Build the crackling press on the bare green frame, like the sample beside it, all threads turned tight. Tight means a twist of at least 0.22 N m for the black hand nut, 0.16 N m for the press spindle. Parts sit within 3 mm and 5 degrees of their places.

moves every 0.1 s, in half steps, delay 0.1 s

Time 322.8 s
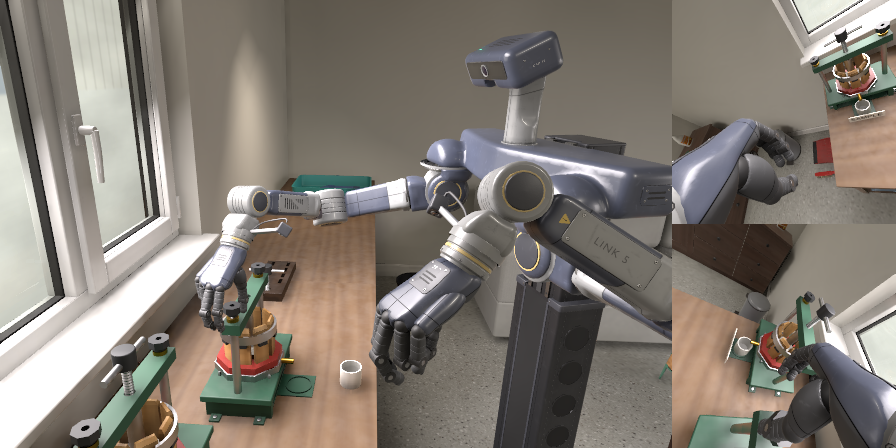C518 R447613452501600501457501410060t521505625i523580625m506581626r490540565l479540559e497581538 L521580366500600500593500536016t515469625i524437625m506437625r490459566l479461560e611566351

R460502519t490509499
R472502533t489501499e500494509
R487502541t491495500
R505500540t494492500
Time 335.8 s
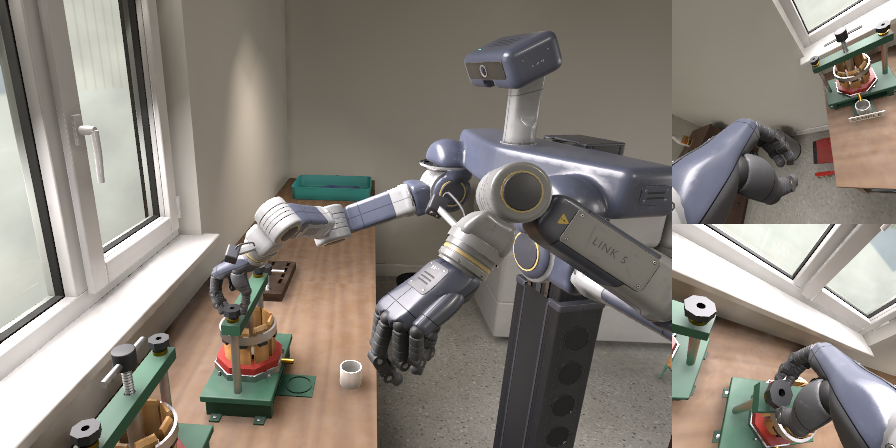C518 R447614463500600500416500554026t505526623i525566625m507567625r490543556l478542551e498587520 L520580366500600500593500536016t515469625i524437625m506437625r490459566l479461560e611566351

hold
Rt525532488i496483494m498484494
hold
Rt513517496i498491497m499492497
Rt499500500i500499500m501500500
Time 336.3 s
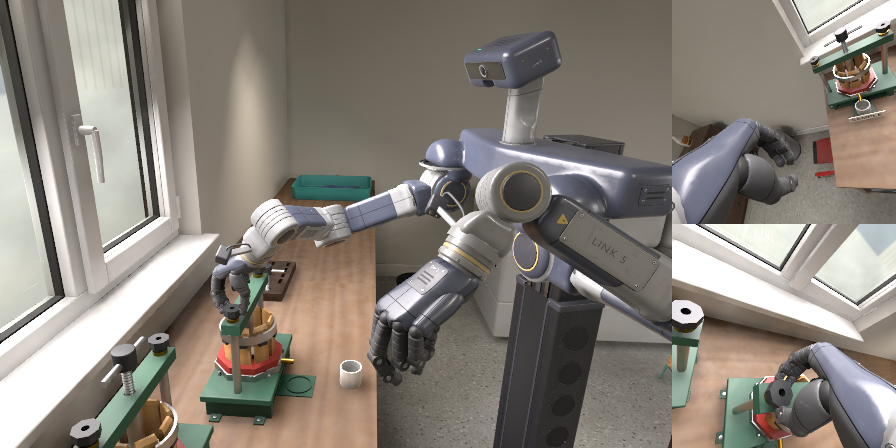C518 R448614463499600500420499560026t505526623i525567625m506567625r490543556l478542551e499586516 L520580366500600500593500536016t515469625i524437625m506437625r490459566l479461560e611566351

Rt500498500i500501500m501502500
Rt501497500i500503500m501502500
Rt502496500i499504500m501503500
Rt505492501i499508500m500507500r500499502l500499501
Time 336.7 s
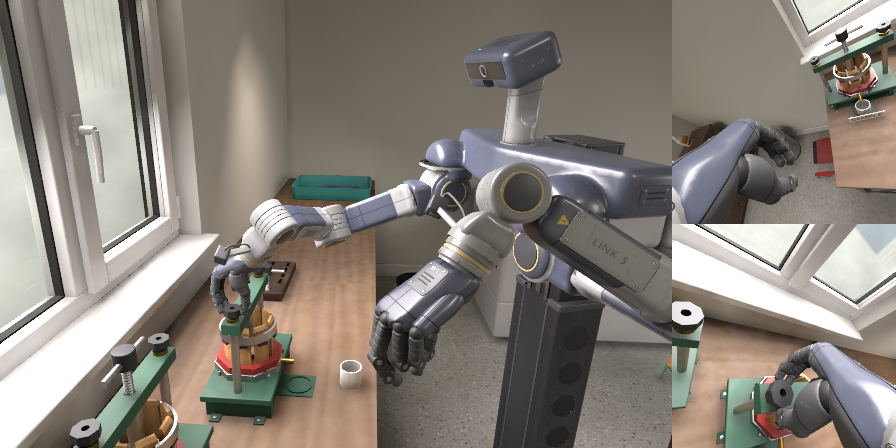C518 R447614462499600500421500561031t503524623i525569625m507570626r490543556l478542551e499586515 L520580366500600500593500536016t515469625i524437625m506437625r490459566l479461560e611566351

Rt508488501i499513500m500513499r500496503l500499504
Rt508492501i499508500m499509500r500499505l500499503
Rm499503500r500499503l501499505
Rt503500500r500501505
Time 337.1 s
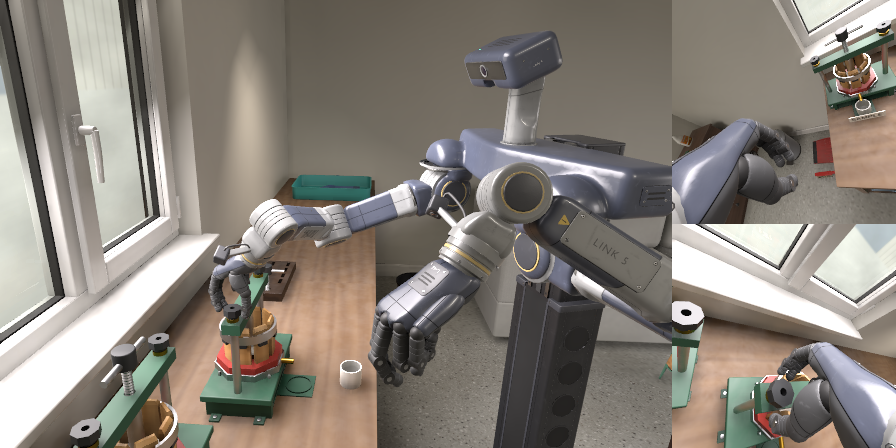C518 R448614462500600500421500561053t511513624i524581625m507581625r490540559l478540554e499586515 L520580366500600500593500536016t515469625i524437625m506437625r490459566l479461560e611566351

R502486504t502500500i500501500m500499500l501499504
R502462504m500501500r500501503e494474497
R497448506m500501500r500500502e491464496
R485450515l500500501e491466500
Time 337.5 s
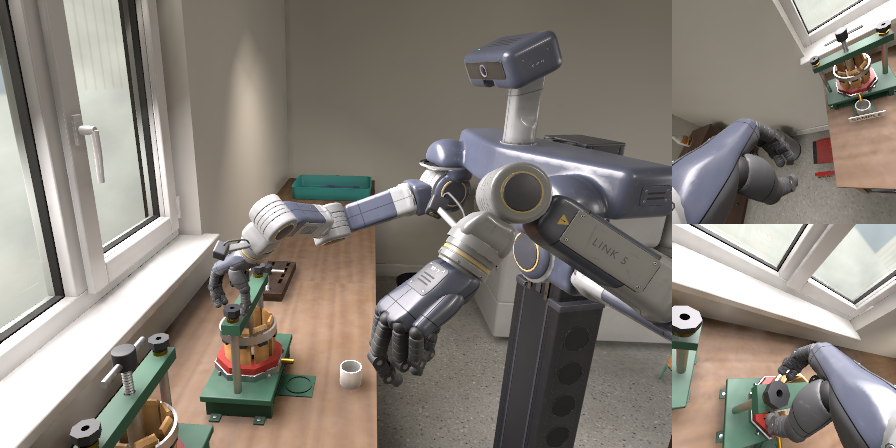C518 R448610462500600500421500561053t514513624i524581625m506581625r490541564l479539559e498583515 L520580366500600500593500536016t515469625i524437625m506437625r490459566l479461560e611565351

R471464536
R458482565r500499501
R456498589
R465510600
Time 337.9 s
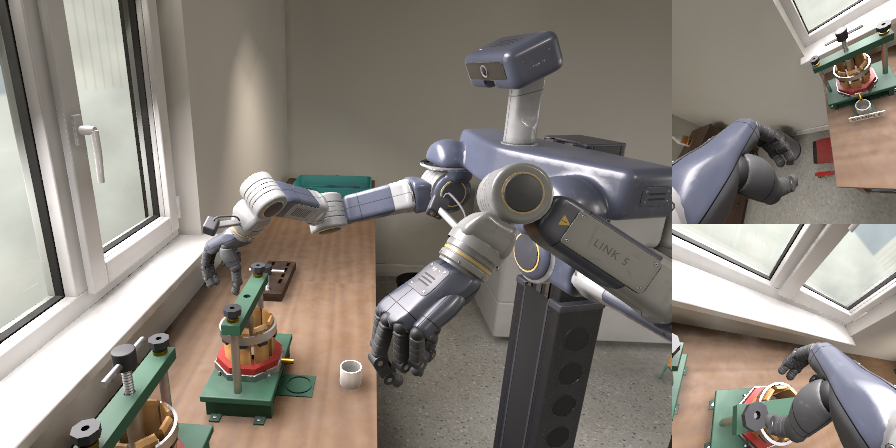C518 R441602470500600500421500561054t515513624i524581625m506581625r490541565l478539560e496579520 L521581366500600500593500536016t515469625i524437625m506437625r490459566l479461560e611566351

R474514604500504500500e504516572
R480516603500510500500e508512571
R487520604500518500500
R491522604500526500500
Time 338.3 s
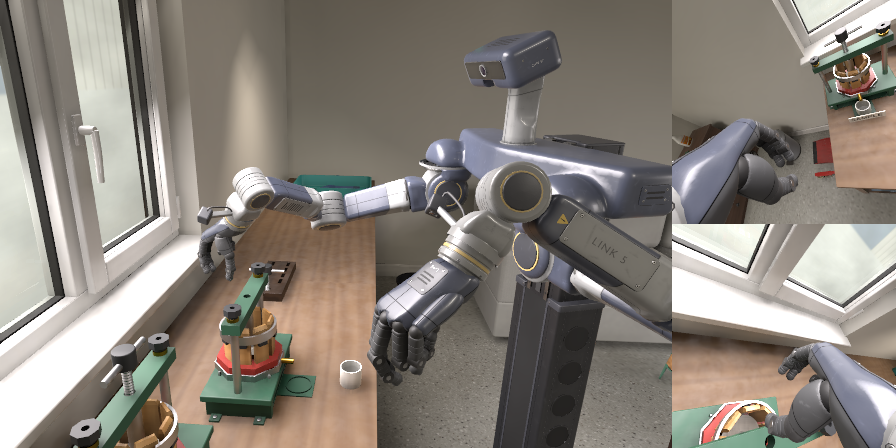C518 R434606496500600500424500565054t515513624i524581625m506581625r490540566l479539560e498584539 L520580366500600500593500536016t515469625i524437625m506437625r490459566l479461560e611566351

R494522605500530500500
R497522606501530502500e516514548
R500522606500530500500e518512547
R501522606500530500500e521514543
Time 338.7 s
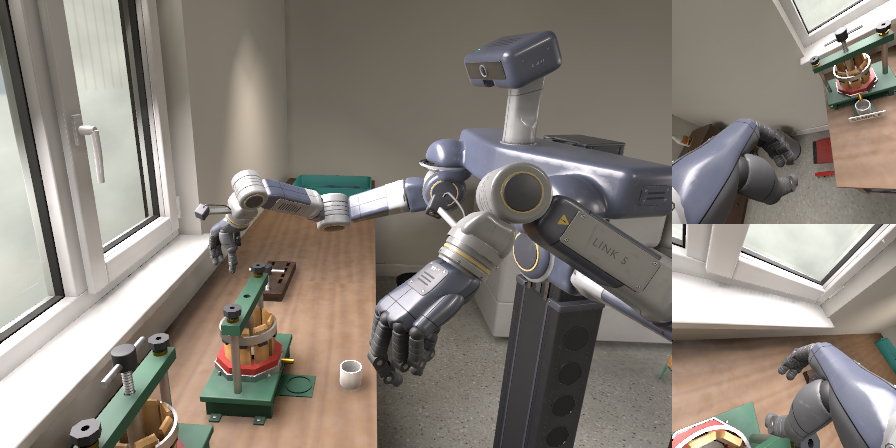C518 R433611516500600500439500579054t515513624i524581625m506581625r490540566l479539560e501587548 L520580366500600500593500536016t515469625i524437625m506437625r490459566l479461560e611566351

R505524604500530500500e521514541
R507526603500530500500e520512537
R508526605500530500500e521512536
R509526604500530500500e522512534
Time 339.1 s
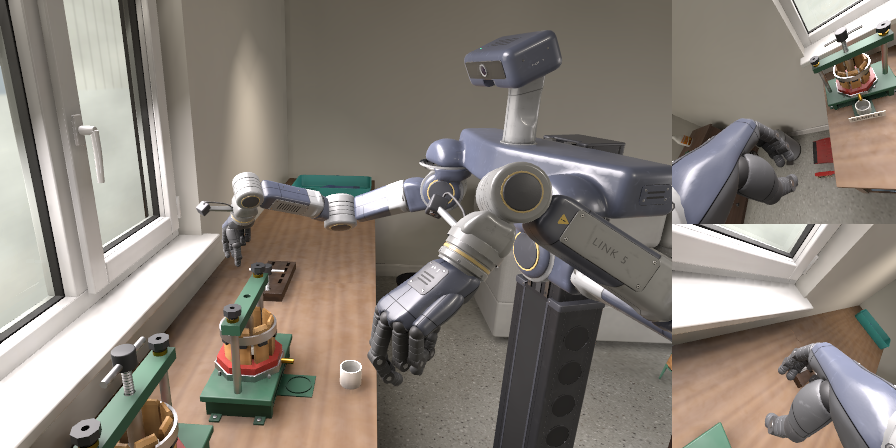C518 R434616539500600499459501591054t515513624i524581625m506581625r490540566l479539560e506590557 L520580366500600500593500536016t515469625i524437625m506437625r490459566l479461560e611566351

R511526603502530499500e522510529
R514526603503530501500e521508527
R516528603501530502500e521508527
R517530602500530500500e517506523
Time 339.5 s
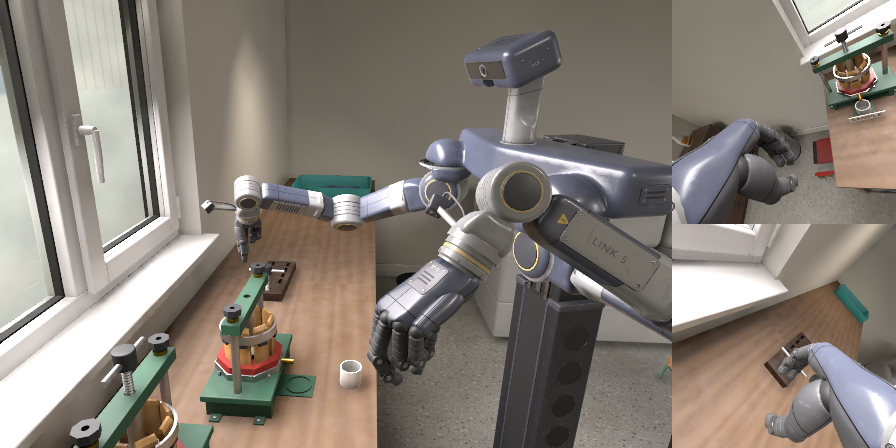C518 R436622562500600500481500598054t515513624i524581625m506581625r490540566l479539560e512592565 L520580366500600500593500536016t515469625i524437625m506437625r490459566l479461560e611565351

R517530602500530500500e515502519
R518530599500530500500e513500516
R520532598500524500500e516502517
R522534597501512502500e521506523
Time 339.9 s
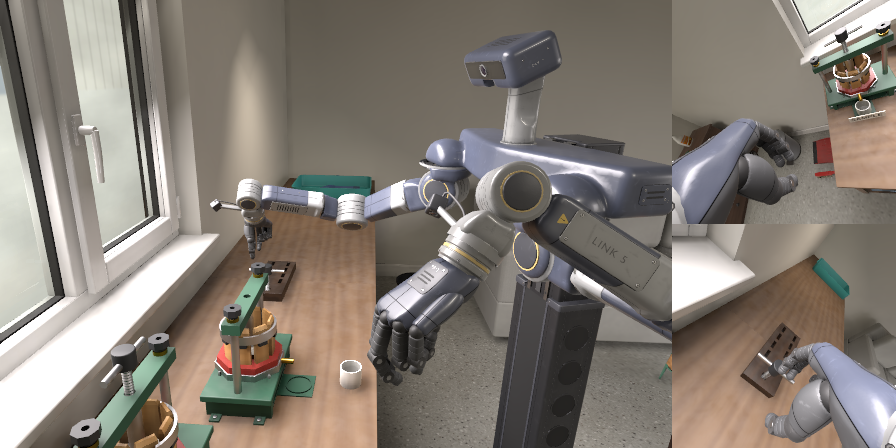C518 R440629584500600499504501600054t515513624i524581625m506581625r490540566l479539560e516593569 L520580366500600500593500536016t515469625i524437625m506437625r490459566l479461560e611565351

R521538586501504502500e523508522
R519544571
R514544547
R508538523
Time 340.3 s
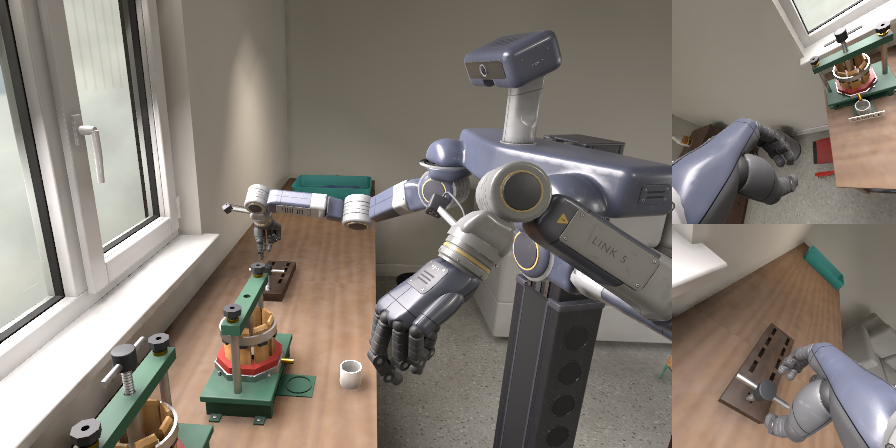C518 R445638604500600499510501599054t515513624i524581625m506581625r490540566l479539560e521595574 L520580366500600500593500536016t515469625i524437625m506437625r490459566l479461560e611565351

R504526507
R503512501
hold
hold
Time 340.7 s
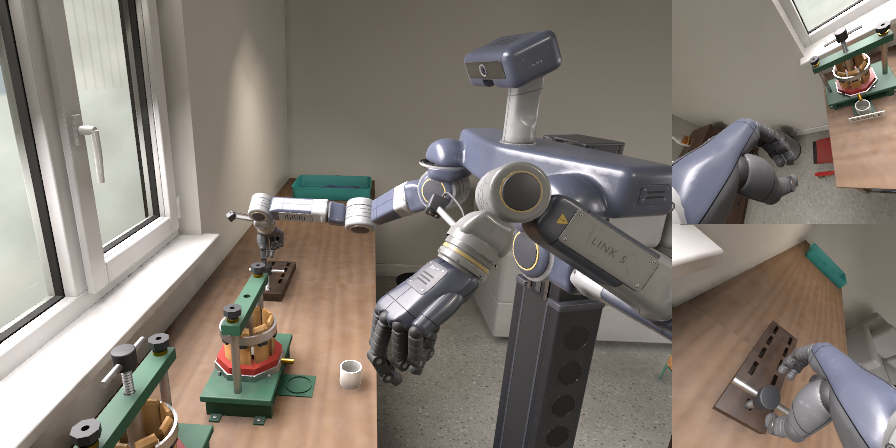C518 R446645607500600499510501600054t515513624i524581625m506581625r490540566l479539560e522597574 L520580366500600500593500536016t515469625i524437625m506437625r490459566l479461560e611565351

hold
R502498499
R501498497
R500498496
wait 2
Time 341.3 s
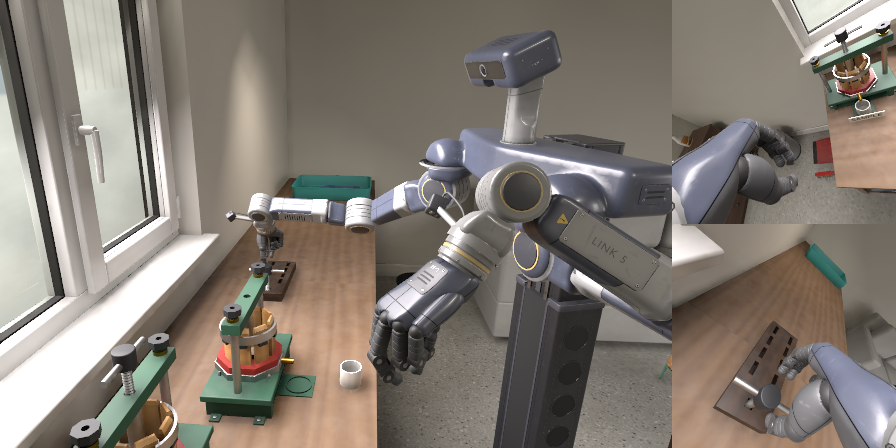C518 R445645606500600500510500600054t515513624i524581625m506581625r490540566l479539560e522597574 L520580366500600500593500536016t515469625i524437625m506437625r490459566l479461560e611565351

hold
R503520501500502500500
R504540503
R504546503502502499500
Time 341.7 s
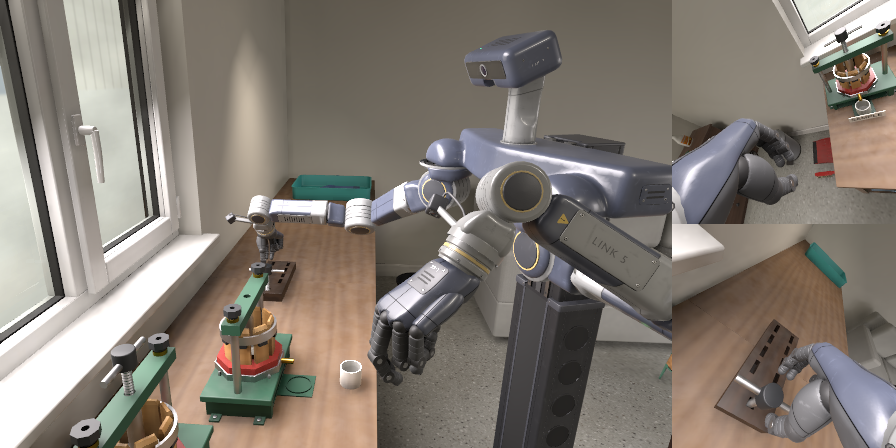C518 R445649606500600500511500599054t515513624i524581625m506581625r490540566l479539560e522599572 L520580366500600500593500536016t515469625i524437625m506437625r490459566l479461560e611565351

R504538503
R503520501
hold
R503500501
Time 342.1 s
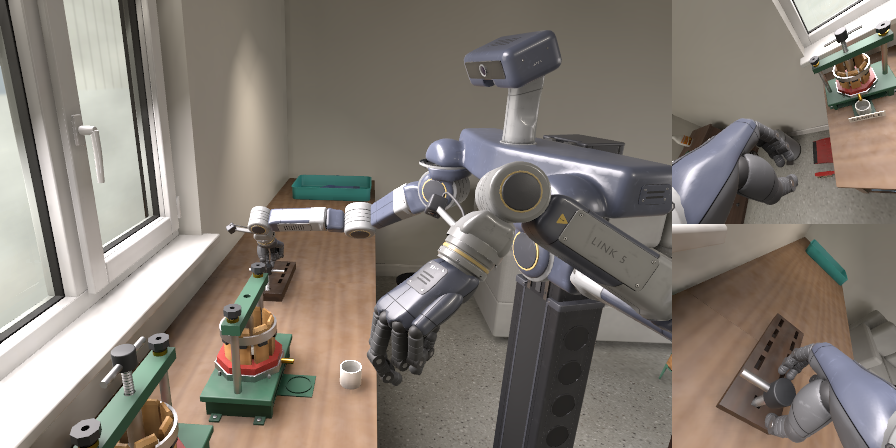C518 R446654607500600500511500599054t515513624i524581625m506581625r490540566l479539560e521600571 L520580366500600500593500536016t515469625i524437625m506437625r490459566l479461560e611565351

Rt500505500i500496500m500496500
Ri500495500m500495500
R502498499t500505500i500495500m500495500
Rt500504500i500495500m500495500
Ri500495500m500495500
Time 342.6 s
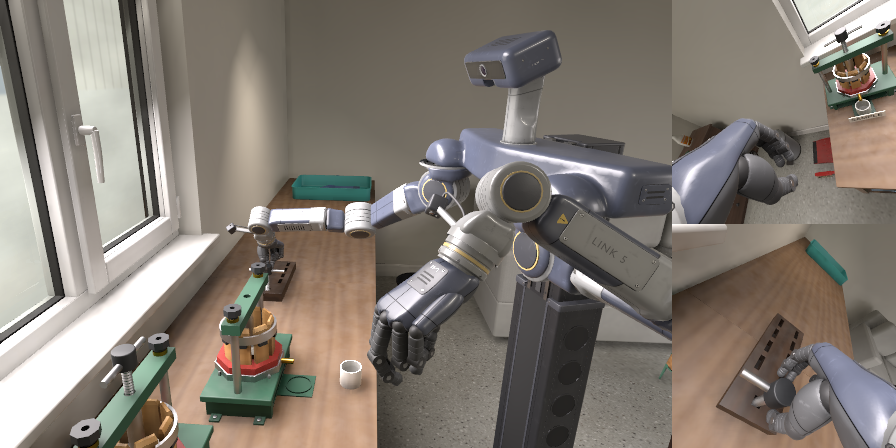C518 R446655607500600500511500599044t515518624i524576625m506576625r490540566l479539560e521600571 L520580366500600500593500536016t515469625i524437625m506437625r490459566l479461560e611565351

Rt500503500i500495500m500495500
Rt500503500i500495500m500495500
Rt500503500i500495500m500495500
Rt500504500i500495500m500495500
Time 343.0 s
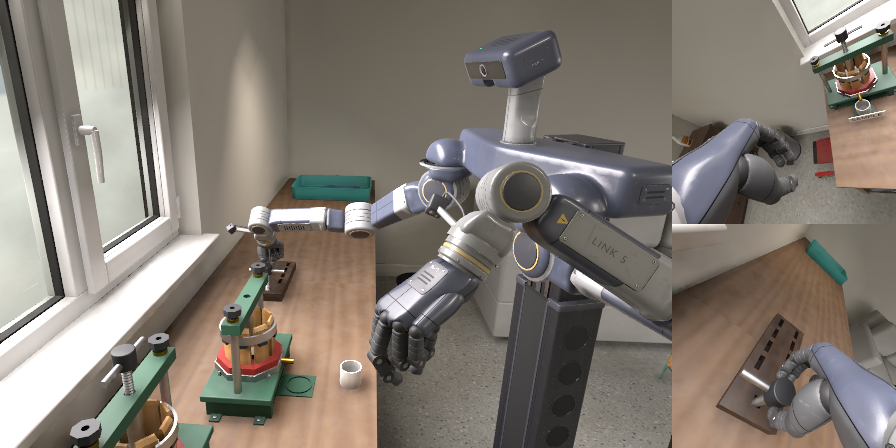C518 R446655607500600500511500599034t515521624i524570625m506570625r490540566l479539560e521600571 L520580366500600500593500536016t515469625i524437625m506437625r490459566l479461560e611565351

Rt500499500i500495500m500495500
Ri500501500m500498500
Rt501511498i499495498m500496498r500500499l500500499
Rt502523494i499491497m500493496r500500497l501500497
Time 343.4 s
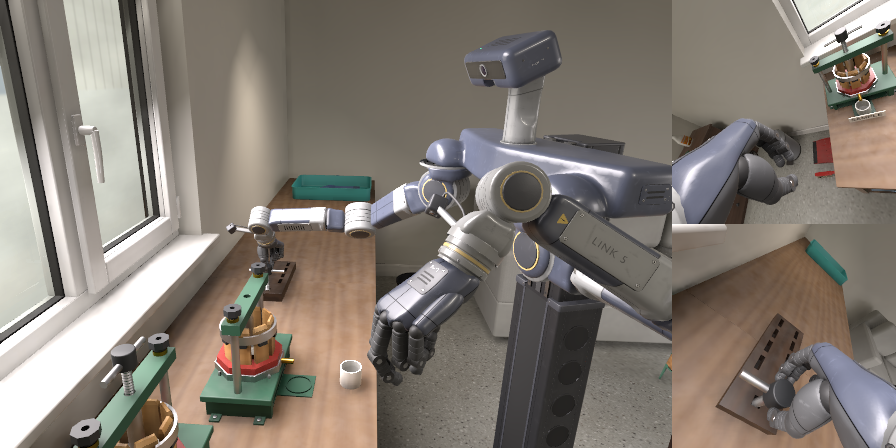C518 R446654607500600500511500599032t515520624i524568626m506566626r490540566l478539560e521600571 L520580366500600500593500536016t515469625i524437625m506437625r490459566l479461560e611565351

Rt502526493i498488497m500490496
R502496499t502524494r500500497l501501497
R502488499i498487497m499489496r500500497l501500498
R503478501t502524493i498486496l500500498
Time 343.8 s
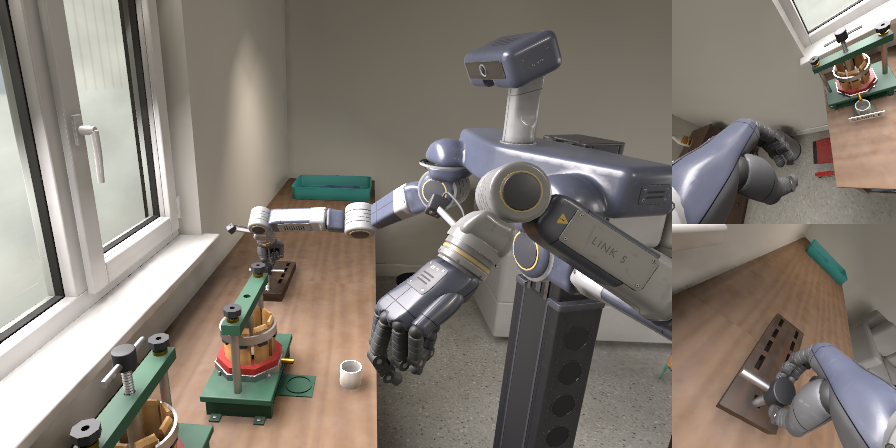C518 R446654607500600500511500599028t515524624i523568625m507566625r490540562l479540556e521600571 L520580366500600500593500536016t515469625i524437625m506437625r490459566l479461560e611565351

R503466501t503525492i498485495m499488495r500500497l500500498
R502458499t503527492m500487495l500500498
R502460499r500501497l500501498e497482511
R503468501m500488495l500501498
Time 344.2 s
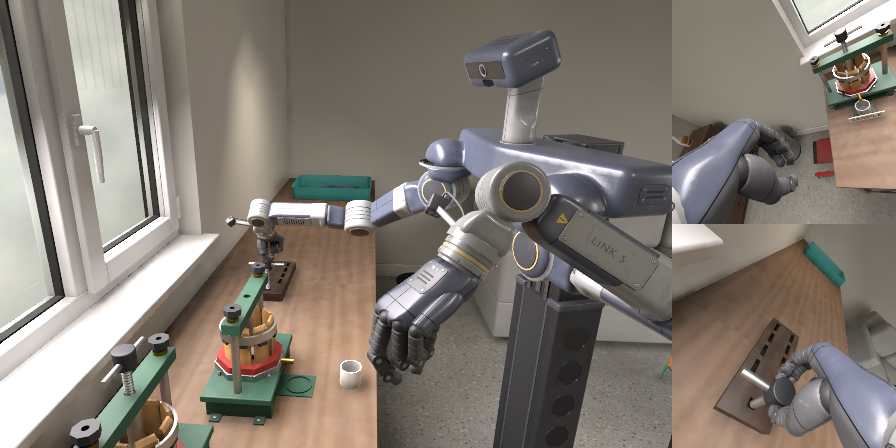C518 R445647607500600500511500599028t515523624i523567625m506565625r490540559l479540553e522598573 L520580366500600500593500536016t515469625i524437625m506437625r490459566l479461560e611566351

R503480501
Rt503527491r499501499l500501498
hold
hold
R492480484500492500500r500501499
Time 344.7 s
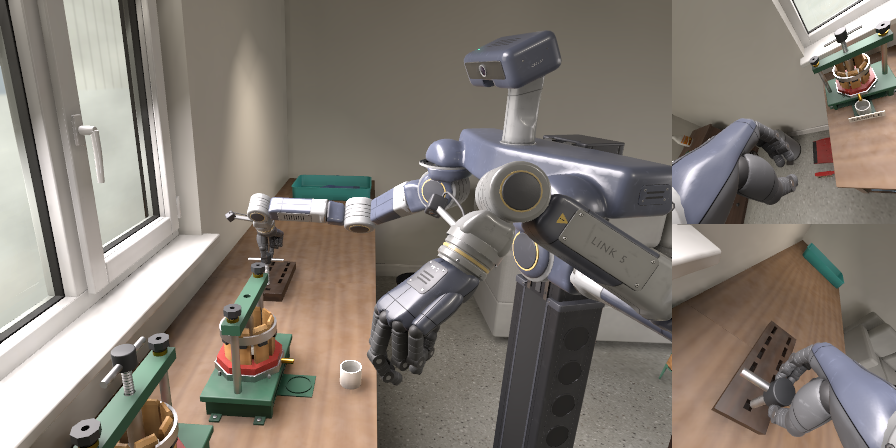C518 R445645607500600500511500599028t515524624i523567625m506565625r490542557l478541551e521597574 L520580366500600500593500536016t515469625i524437625m506437625r490459566l479461560e611566351

R481462467498482501500
R472446447499472503500
R472438429501466502500
R475434418500464500500
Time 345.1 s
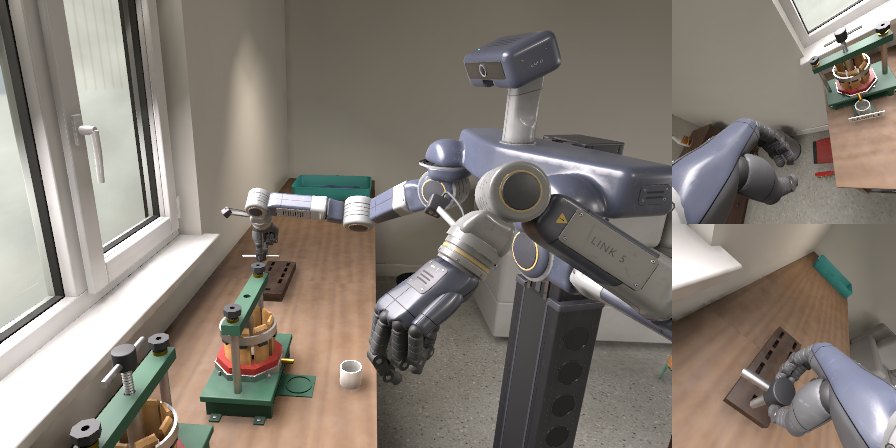C518 R441638600500600500499500600028t515524624i523567625m506565625r490542556l478541551e521596574 L520580366500600500593500536016t515469625i524437625m506437625r490459566l479461560e611566351

R480434415500464500500e490484498
R486436413500462500500e490484498
R491440410498462501500e488486495
R494442406498464501500e487486493
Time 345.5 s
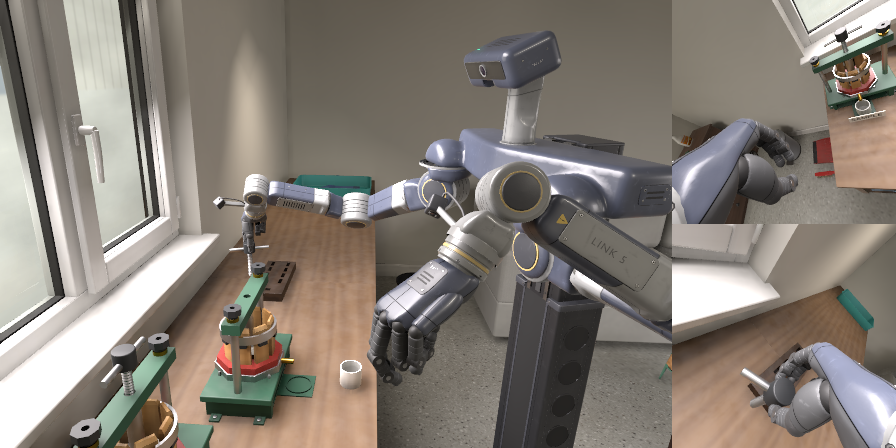C518 R436624581499600500470499595028t515524624i523567625m506565625r490542556l478541551e519593573 L520580366500600500593500536016t515469625i524437625m506437625r490459566l479461560e611566351

R498444406498464501500e484486491
R504448405498462501500e485488490
R506448404498462501500e484486486
R510452404498462501500e480484483
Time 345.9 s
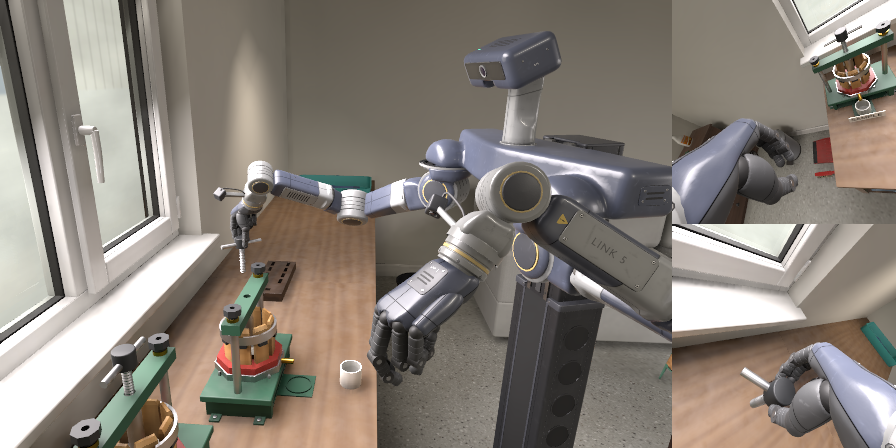C518 R435611557499600499441500581028t515524624i523567625m506565625r490542556l478541551e515589571 L520580366500600500593500536016t515469625i524437625m506437625r490459566l479461560e611565351

R514454402500462500500t501527491r500501499e479484482
R517454403500464500500e478482480
R518456402498464501500e478484475
R524460404498462501500e477484474
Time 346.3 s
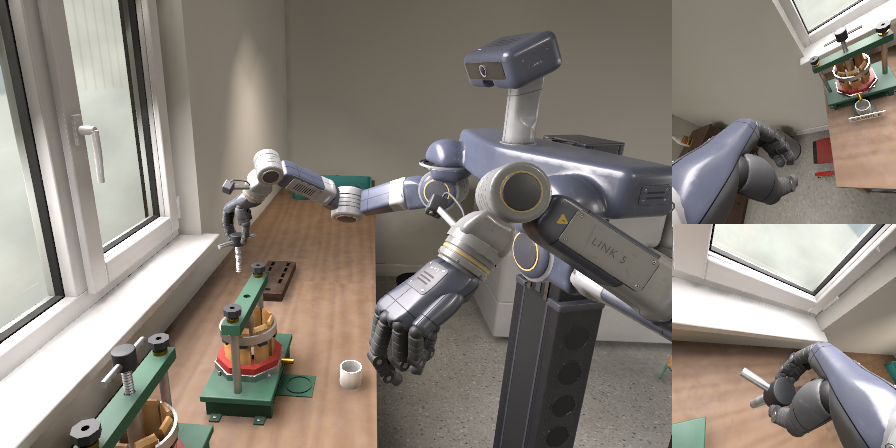C518 R437601535499600499421500561028t514524624i523567625m506566625r490543556l478541551e510586566 L520580366500600500593500536016t515469625i524437625m506437625r490459566l479461560e611565351

R527462402497462499500e478488471
R530464403497464499500e476484467
R530466403498464501500e477484465
R534470405498464501500e479486464
